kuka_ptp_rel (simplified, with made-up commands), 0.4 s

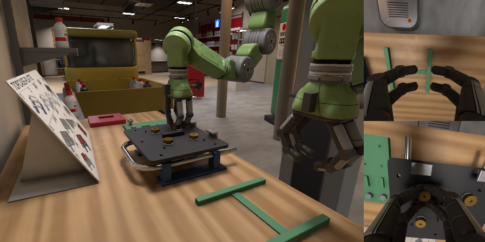R joints -13 0 41 72 120 148 35, 503 -100 85, 0 0 -100, -15 99 -1, 0, tips 19 -4 146, 18 3 145, -18 4 145, -18 -2 145. L joints 18 -19 58 78 70 -159 -37, 433 311 112, 0 0 -100, -1 100 0, 24, tips 18 20 131, 18 -20 131, -18 -20 131, -18 20 130. Torso joints 801. Base. Camera 818 536 302, -44 -85 -28, -89 46 0

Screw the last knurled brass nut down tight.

R: PTP_REL {A1 0.04, A2 4.49, A3 -9.85, A4 7.63, A5 -4.29, A6 5.19, A7 45.74}
R: GRIP(0.2)
R: SET_ring({ring_x 0.0, ring_y 1.1, ring_z -0.3})
L: GRIP(24.3)
